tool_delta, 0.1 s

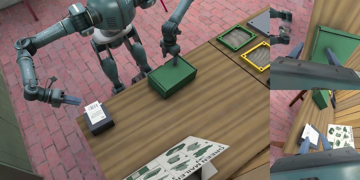R -357 810 466, 86 51 0, 50 -85 -18, 38. L 117 865 748, 4 100 -7, 60 -8 -80, 76. Base. Camera 957, -8 84 54, 100 9 0

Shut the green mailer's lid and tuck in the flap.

R511468492479503501500 L503515468504483499460 B500500500
